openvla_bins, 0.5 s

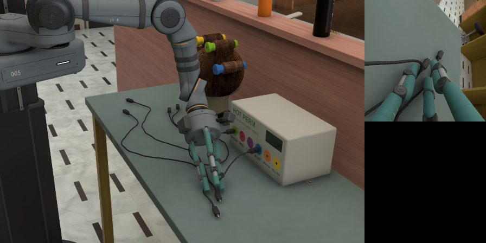R 81 158 1174, 17 84 -52, 11 -54 -83, 28. Base. Camera 659, 0 -91 -42

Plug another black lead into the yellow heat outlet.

121 98 148 128 128 128 56 128 128 128
